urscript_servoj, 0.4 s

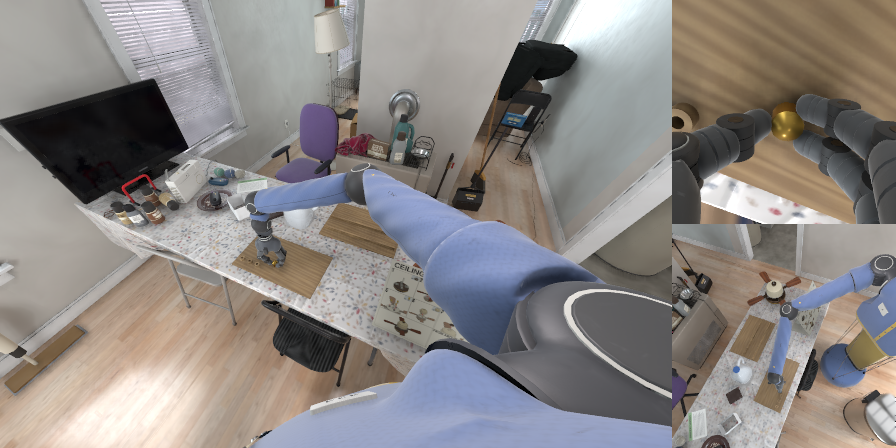R joints 71 13 -101 66 -69 -10 -104, 830 -6 780, -1 0 -100, -40 -92 0, 17, tips 0 -21 177, 15 18 178, -15 19 178. Torso joints 881. Base. Head -23 46. Camera 134 -35 1697, 64 -27 -72, -39 -92 0
servoj([1.2458, 0.2260, -1.7680, 1.1493, -1.1974, -0.1792, -1.8116])
rq_move(227)
set_thumb([0.000, -0.021, 0.177])
set_index([0.015, 0.018, 0.178])
set_middle([-0.015, 0.019, 0.178])
set_torso([0.881])
set_base([0.000, 0.000, 0.0000])
set_head([-0.3995, 0.7986])

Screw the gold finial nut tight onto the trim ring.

servoj([1.2477, 0.2277, -1.7671, 1.1531, -1.1995, -0.1792, -1.8096])
rq_move(255)
set_thumb([0.000, -0.004, 0.168])
set_index([0.015, 0.005, 0.172])
set_middle([-0.015, 0.007, 0.172])
set_base([0.000, 0.000, 0.0001])
set_head([-0.3972, 0.7990])
